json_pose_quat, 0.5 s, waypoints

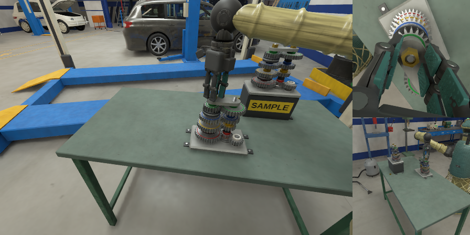R 613 -253 229, 0 0 -100, 43 -90 0, 33. Base. Head -11 35. Camera 136 -18 484, 80 -16 -58, -20 -98 0
{"arm": {"position": [0.613, -0.253, 0.229], "rotation": [0.001, -0.976, -0.219, -0.002], "gripper": 0.033}, "base": [0.000, 0.000, 0.000], "head": [-0.198, 0.615]}

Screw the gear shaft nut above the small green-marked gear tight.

{"arm": {"position": [0.613, -0.252, 0.230], "rotation": [0.003, -0.982, -0.191, 0.002], "gripper": 0.011}}
